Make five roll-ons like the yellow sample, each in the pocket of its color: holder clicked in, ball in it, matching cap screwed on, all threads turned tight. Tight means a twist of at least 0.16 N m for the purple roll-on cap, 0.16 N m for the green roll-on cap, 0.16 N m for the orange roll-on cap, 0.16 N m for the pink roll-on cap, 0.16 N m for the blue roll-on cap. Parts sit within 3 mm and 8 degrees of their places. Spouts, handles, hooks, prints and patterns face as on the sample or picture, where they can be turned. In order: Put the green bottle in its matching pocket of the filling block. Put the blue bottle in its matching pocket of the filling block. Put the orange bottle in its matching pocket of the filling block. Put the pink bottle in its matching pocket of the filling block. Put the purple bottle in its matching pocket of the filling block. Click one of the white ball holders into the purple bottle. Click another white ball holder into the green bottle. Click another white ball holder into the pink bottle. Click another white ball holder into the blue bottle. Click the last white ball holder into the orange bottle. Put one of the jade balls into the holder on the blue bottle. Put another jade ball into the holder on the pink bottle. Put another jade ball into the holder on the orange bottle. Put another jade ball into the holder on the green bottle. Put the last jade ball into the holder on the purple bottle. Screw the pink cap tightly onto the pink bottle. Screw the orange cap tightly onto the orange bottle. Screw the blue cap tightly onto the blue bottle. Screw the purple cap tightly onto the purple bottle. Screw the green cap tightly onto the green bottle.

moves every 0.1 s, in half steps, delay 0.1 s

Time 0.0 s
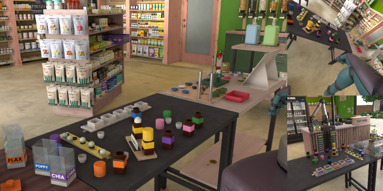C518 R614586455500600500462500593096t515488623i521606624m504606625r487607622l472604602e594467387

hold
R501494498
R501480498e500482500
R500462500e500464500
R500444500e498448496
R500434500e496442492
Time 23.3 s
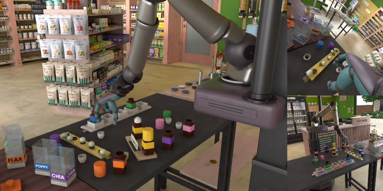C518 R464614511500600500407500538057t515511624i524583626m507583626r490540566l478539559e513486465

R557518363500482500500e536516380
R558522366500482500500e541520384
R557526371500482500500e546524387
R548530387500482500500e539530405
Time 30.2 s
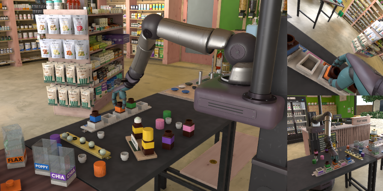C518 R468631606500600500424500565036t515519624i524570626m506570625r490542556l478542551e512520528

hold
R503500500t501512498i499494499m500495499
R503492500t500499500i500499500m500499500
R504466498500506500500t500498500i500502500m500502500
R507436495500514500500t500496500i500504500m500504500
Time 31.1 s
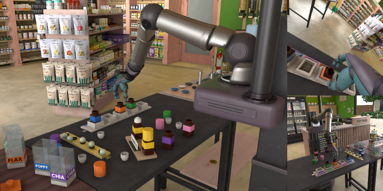C518 R471617604500600500434500576058t515509625i524582626m507582626r490540558l478540553e510511522

R601480433499548502500r500500503l500501504
R608492428498548499500t500501500r500500502l501499504e494452435
R612498426498548499500r500500502l501499504
R612500426498548499500r500500502
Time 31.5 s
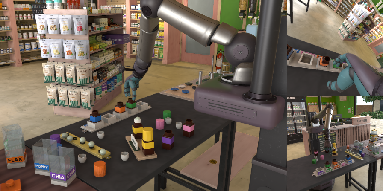C518 R486613594499600500457500590058t515510624i523583626m507583626r490540563l478540558e511499511

R612500426500548500500r500500502
R614502427500548497500r500500502
R614504427500548497500e484500428
R612506429498548499500
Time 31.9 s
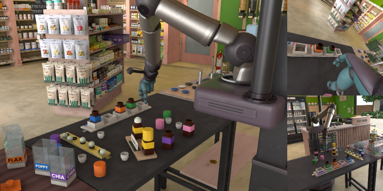C518 R503613583500600500482500598058t515511624i523583626m507583626r490540565l479539559e507497498

R611508428500548500500
R609508429500548500500
R611510428500548500500
R609512429500548500500
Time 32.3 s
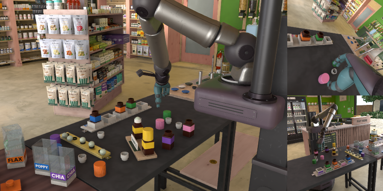C518 R519614572500600500506500600058t515511624i523583626m507583626r490540566l479539559e505498487

R609514429498548499500
R609516429498550499500
R609520429498548499500
R607524432500548500500
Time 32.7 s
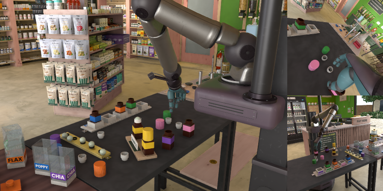C518 R536617561499600500532500595058t515511624i523583626m507583626r490540566l479539559e504499482

R592528441500548500500
R572528453500546500500
R545522470498534499500
hold
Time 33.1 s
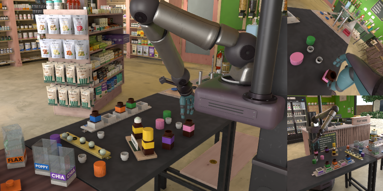C518 R552621551499600501558500581058t515511624i523583626m507583626r490540566l479539559e502502482

hold
hold
hold
hold
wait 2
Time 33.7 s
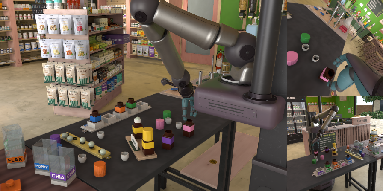C518 R554622549500600500563500578058t515511624i523583626m507583626r490540566l479539559e503502485

R503500503
hold
hold
R504500501
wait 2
R503500500
R503506500t500505500i500496500m500495500
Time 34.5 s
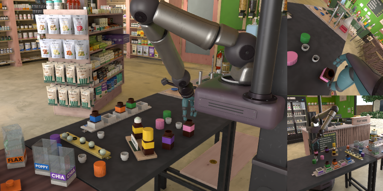C518 R554623550500600500563500578058t515511624i523583626m507583626r490540566l479539559e503503485

R503534500
R503562500i500496500m500495500
R502562501t500504500i500495500m500494500
R503546500t500504500i500495500m500494500
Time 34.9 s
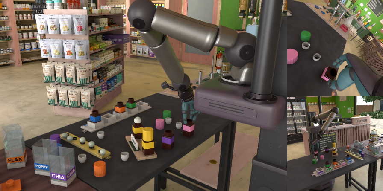C518 R554628550500600500563500578049t515515624i523579626m507578626r490540566l479539559e501508485

R503524500t500504500i500494500m500494500
R503512500t500504500i500494500m500494500e495522493
Rt500504500i500493500m500494500e496514489
Rt500499500i500493500m500500499
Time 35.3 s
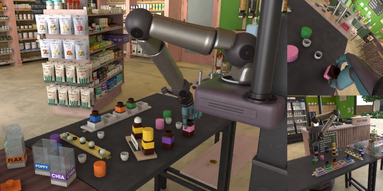C518 R554633550500600500563500578039t515518625i523573626m507572626r490540566l479539559e499515485

Rt500508499i500496499m500497499
Rt501518497i499494498m499493498r500500498l500500498
Rt502526494i499491497m499489497r500500497l501500497
Rt502523494
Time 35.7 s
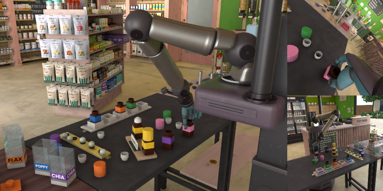C518 R554633550500600500563500578037t515519625i523571626m506571625r490540565l479539558e498516484

R502498501500498500500t502523494i499488497m500488496r500500497l501501497
R486480507500488500500r500500497
R466460516500474500500l500500498
R436442528502462501500r500500497l500500498
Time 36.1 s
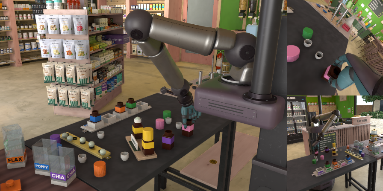C518 R553632550500600500560500580036t515520624i524571626m507570625r490540561l479540555e498516483

R414436536502454501500
R399436541500450500500r500501497l500501498
R391440545500450500500
R385452548500450500500
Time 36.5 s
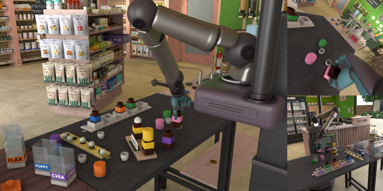C518 R541623555500600500542500591036t515520624i524570626m507570625r490540558l479540553e501507478

R381464550502450501500r499501499l500501499
R379478551502448501500
R376488551502448501500
R376496551500448500500r500502499l500501499
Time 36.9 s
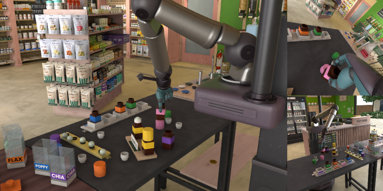C518 R519617564500600500511500599036t515520624i524570626m507570625r490541557l478541552e504499479

R374500552499450502500
R374502552499450502500
R374502552500450503500e500512554
R376502551502448501500e500518557
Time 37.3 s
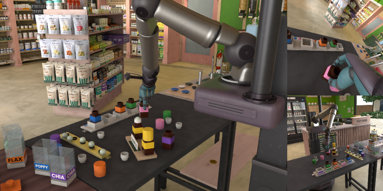C518 R499617572501600499483501598036t515520624i524570626m507570625r490543556l478542551e504499486

R376504551502448501500e502518567
R376506551502448501500e511514584
R376506551500448503500e520512599
R374506552500450503500e521522600
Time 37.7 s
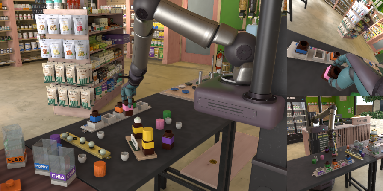C518 R481618579501600500458500591036t515520624i524570626m507570625r490543556l478542551e505501497

R377506552500450503500
R395514546502450501500
R420520535500452500500
R451516522500466500500
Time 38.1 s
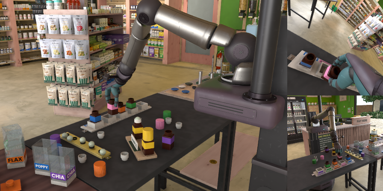C518 R459621588501600500432500573036t515520624i524570626m507570625r490543556l478542551e507506511

R477508509499480502500
R493502502
hold
hold
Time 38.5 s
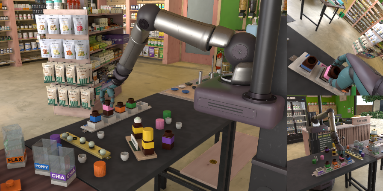C518 R454622589500600500424500564036t515520624i524570626m507570625r490543556l478542551e507511516

hold
R503510500t503523494m499487495
R503520500
R502534501
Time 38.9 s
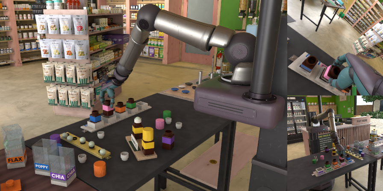C518 R454623589500600500423500564036t516520624i524571626m507570625r490543556l478542551e508511516

R502542501
R503540500
R503530500
R503518500502500501500
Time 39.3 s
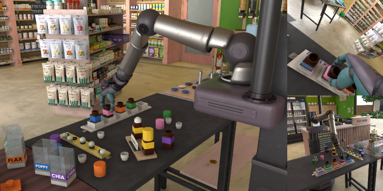C518 R454629590500600500423500564036t516520624i524570626m506570625r490543556l478542551e507516518

hold
hold
hold
hold
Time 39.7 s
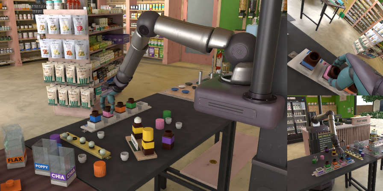C518 R454631590500600500423500564036t516519624i524570625m506570625r490543556l478542551e507517519

R503500500t501518496i499491498m500491497
R503492500t500506499i500497499m500497499
R505462497500506500500t500499500i500501500m500501500
R508428494500514500500t500497500i500503500m500503500
R521398481500526500500t500495500i500505500m500505500
R539392465500536500500t500490500i500513500m500513500r500500503l501498502
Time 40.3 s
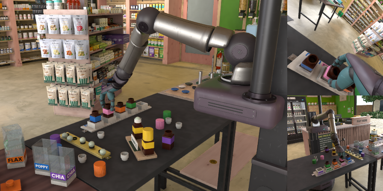C518 R454625589500600500426500568041t516517624i524572625m507572625r490543556l478542551e507514517

R562412443500544500500t499494500i500510500m500510500r500499504l500499503
R583438423500546500500r500498507l500499504
R599458410500546500500i500501500l500499503
R607468404500546500500t500501500r500500504l501497504
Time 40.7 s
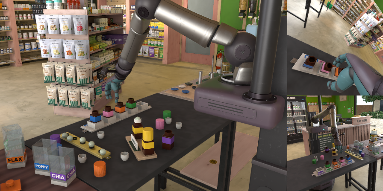C518 R462612582500600500441500581058t515510624i524583625m507583625r490542560l478541554e507500502

R611474399498548499500t500501500r500500502l501498503e511450385
R610478397498548499500r500500502l501500504e498482354
R612482395498548499500l500500502e489516323
R612486401500546497500r500499501l500500501e484558298
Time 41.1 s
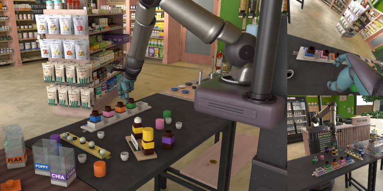C518 R478607566500600500464500593057t515511624i524583626m507583625r490541564l479539558e509490486

R600494416500540497500r500499501e480622282
R568494445501528498500e482656307
R534494471502516501500e491628369
Re498576433
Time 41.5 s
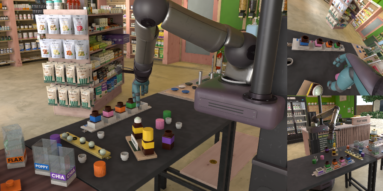C518 R494606551501600500487500599057t515511624i524583626m507583625r490540566l479539559e506503454

hold
R504498501
hold
hold
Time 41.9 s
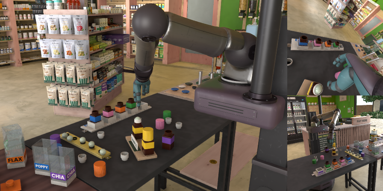C518 R494606551500600500489500599057t515511624i524583626m507583625r490540566l479539559e506512446

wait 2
Re501488506
Re503472515
Re504466521
R511496493500492500500
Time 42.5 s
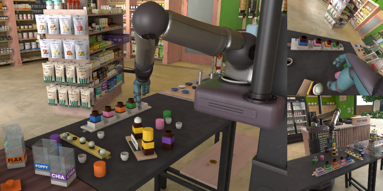C518 R494606551500600500489500599057t515511624i524583626m507583625r490540566l479539559e506511447

R525492476500478500500e515456504
R546492460500464500500e517474483
R560500446500456500500e513526449
R568510439500452500500e507574428
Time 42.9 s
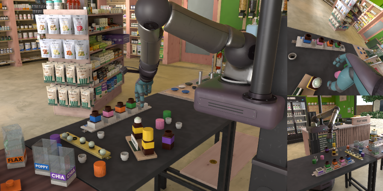C518 R497605548500600499480501598057t515511624i524583626m507583625r490540566l479539559e508504448

R569516438502450501500e505604424
R568522436502450501500e507614431
R569526438502450501500e507612447
R569532438502450501500e509614461
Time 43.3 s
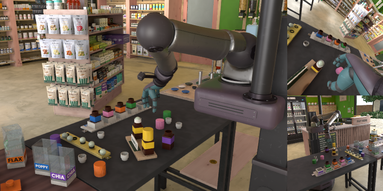C518 R510608536501600500452501588057t515511624i524583626m507583625r490540566l479539559e509518437

R568536439500450500500e507612472
R567540441500450500500e508612484
R565544439499450502500e499592504
R560546446499450502500e487570525
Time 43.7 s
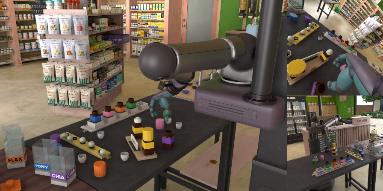C518 R520614526501600500429500571057t515511624i524583626m507583625r490540566l479539559e511536431

R548546457499452502500e478556549
R533538473499458502500e474544554
R520524485e482528537
R511512493500486500500e491510521
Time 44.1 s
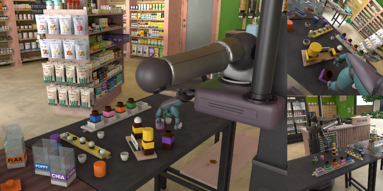C518 R527621520500600500414500551057t515511624i524583626m507583625r490540566l479539559e508547436

Re498502506
R503502500
hold
hold
Re491480511
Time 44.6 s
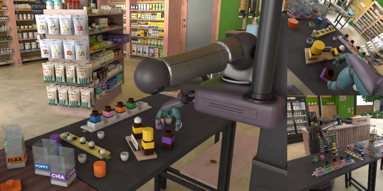C518 R528622519500600500412500547057t515511624i524583626m507583625r490540566l479539559e507548439

Re474444541
Re461410569
Re458386595
Re465380606
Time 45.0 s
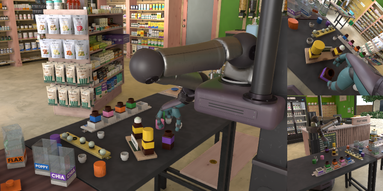C518 R528623519500600500412500547057t515511624i524583626m507583625r490540566l479539559e504542444

Re476382615
Re486386618
Re498392622
Re508398626
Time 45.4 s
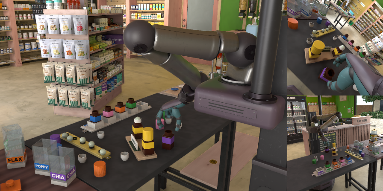C518 R528623519500600500412500547057t515511624i524583626m507583625r490540566l479539559e499523462

Re518406626
Re528414626
Re537422626
Re545428625
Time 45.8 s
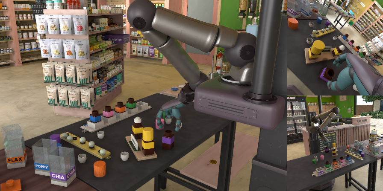C518 R528623519501600501412500547057t515511624i524583626m507583625r490540566l479539559e500508482

Re552436623
Re559444621
Re564452617
R502498501499500502500e568460615
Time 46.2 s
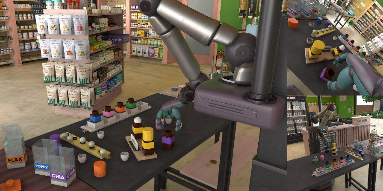C518 R528623519501600501412500547057t515511624i524583626m507583625r490540566l479539559e508497502

Re570468607
R500498500e554478576
Re533488542
hold
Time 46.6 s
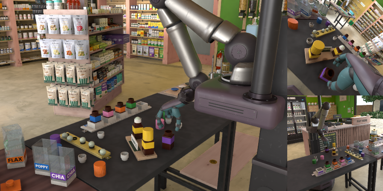C518 R528623519500600500412500547057t515511624i524583626m507583625r490540566l479539559e518492518

hold
R503498500
hold
hold
R503534500t500505500i500495500m500495500
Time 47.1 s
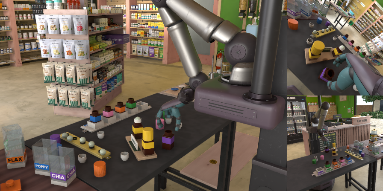C518 R528622519500600500412500547057t515511624i524583626m507583625r490540566l479539559e520491521

R500562500
R500566500t500505500i500495500m500495500
R500546500t500504500i500495500m500495500
R503524500t500504500i500495500m500495500
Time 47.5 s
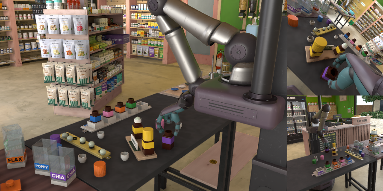C518 R528629519500600500412500547048t515515624i524578626m507578625r490540566l479539559e516500523

R504512498t500504500i500495500m500495500
R503506500t500504500i500494500m500495500
Rt500504500i500494500m500495500
Rt500501500i500499500m499500500
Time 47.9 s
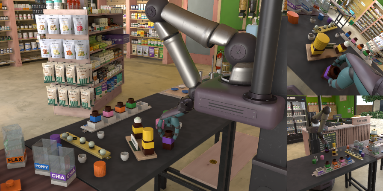C518 R528633519500600500412500547039t515518624i524573626m507573625r490540566l479539559e515504525

Rt500509499i499497499m500497499r500500499l500501499
Rt501518496i499493498m500494498r500500497l501501498
Rt502523495i499490498m500491497l501501497
R500498503t502521495i499490498r500500497
R496482520t502522495i499488497m499489497r500500497l500500498
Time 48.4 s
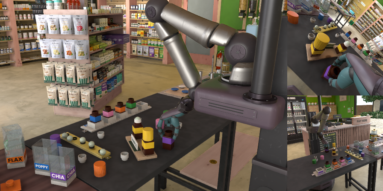C518 R528633519500600500412500547036t515520624i524572625m507572625r490540564l479540557e515505525

R490464544500502500500r500500497l500500498
R482452579500504500500r500500497l500500498
R476450605500506500500
R472452622500506500500r500501497l500501498
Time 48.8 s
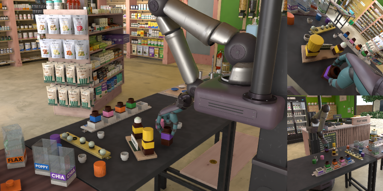C518 R526629525500600500412500548036t515520624i524571625m506571625r490540560l479540555e519497525

R472454629500508500500
R471456634
R471458634502508501500r500501498l500501498
R470464635
